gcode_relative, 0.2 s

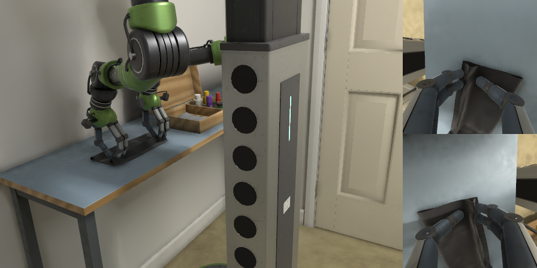R 319 -82 30, -27 4 -96, -96 12 27, 22, tips 0 -20 145, 12 19 146, -12 19 147. L 318 121 32, -27 -3 -96, 96 12 -27, 22, tips 0 20 145, 12 -20 146, -12 -19 147. Base. Camera -485 834 443, 53 -78 -33, -83 -55 -4

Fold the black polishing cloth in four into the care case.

T1 G91 G1 X-0.6 Y0.1 Z14.0 A-0.7 B-2.2 C-0.5 S21.9
T2 G91 G1 X-0.5 Y-0.7 Z14.5 A0.3 B-2.4 C0.5 S22.1
